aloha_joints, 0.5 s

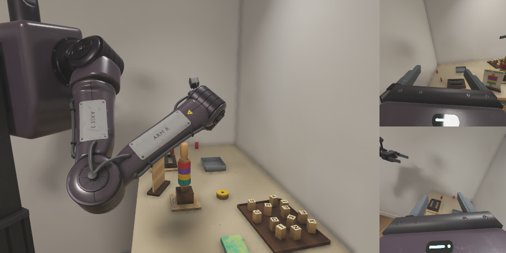R joints -36 24 61 131 -68 32 -153, 366 -313 335, 73 68 -8, 67 -69 29, 73. L joints -20 31 36 133 -57 12 -142, 451 217 355, 70 -71 -7, -70 -67 -24, 110. Torso joints 782. Base. Camera -397 -720 475, 86 45 -23, 46 -89 0
[-0.350, 0.538, 0.623, 2.319, -0.996, 0.209, -2.481, 1.00, -0.630, 0.411, 1.061, 2.280, -1.187, 0.562, -2.665, 0.66, 0.782, 0.000, 0.000, 0.000]

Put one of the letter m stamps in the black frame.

[-0.350, 0.538, 0.624, 2.319, -0.996, 0.210, -2.480, 1.00, -0.787, 0.600, 1.193, 1.935, -1.151, 0.730, -2.762, 0.38, 0.781, 0.000, 0.000, 0.000]
